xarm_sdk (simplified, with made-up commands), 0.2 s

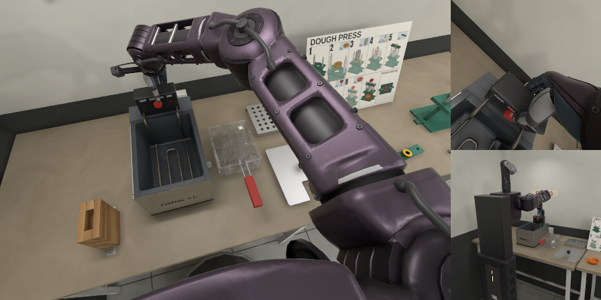R 640 45 222, -14 2 -99, 99 7 -14, 42, tips 13 10 104, 18 65 105, 3 65 105, -10 64 102, -23 74 92. Base. Head -16 58. Camera 116 -20 674, 51 -15 -85, -28 -96 0
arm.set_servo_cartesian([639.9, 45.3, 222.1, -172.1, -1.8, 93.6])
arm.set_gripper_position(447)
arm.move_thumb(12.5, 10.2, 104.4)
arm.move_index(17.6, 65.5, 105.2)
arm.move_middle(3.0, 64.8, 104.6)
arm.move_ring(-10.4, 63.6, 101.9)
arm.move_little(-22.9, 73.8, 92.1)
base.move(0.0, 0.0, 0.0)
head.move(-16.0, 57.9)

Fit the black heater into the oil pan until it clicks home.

arm.set_servo_cartesian([640.9, 45.3, 223.2, -171.9, -1.7, 93.5])
arm.set_gripper_position(291)
arm.move_thumb(16.3, 52.6, 89.4)
arm.move_index(17.0, 44.1, 99.4)
arm.move_middle(3.4, 54.2, 102.0)
arm.move_ring(-9.7, 58.4, 101.4)
arm.move_little(-22.7, 73.8, 92.4)
base.move(0.1, 0.0, 0.0)
